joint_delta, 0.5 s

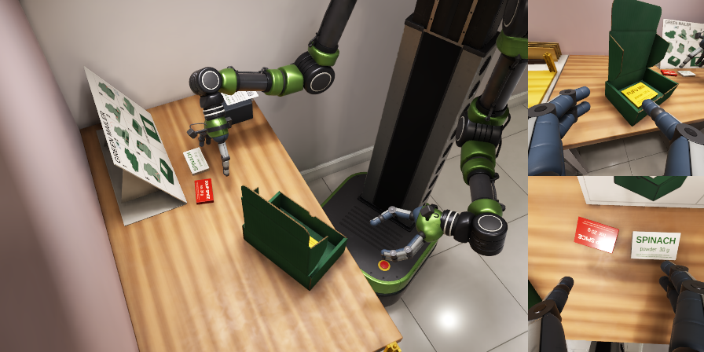R joints 26 11 99 43 -104 91, 528 -359 95, 13 -4 -99, -31 -95 0, 122, tips 0 -70 146, 12 69 147, -12 69 147. L joints 28 -8 107 78 -111 17, 492 186 168, 73 -60 -32, -64 -77 1, 72, tips 0 45 145, 12 -44 147, -12 -44 147. Torso joints 658. Base. Camera 1113 364 1158, -46 -41 -79, -66 75 -1

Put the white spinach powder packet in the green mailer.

R590557398494525456499t500500500i500500500m500500500 L500500500500500500501t500500500i500500500m500500500
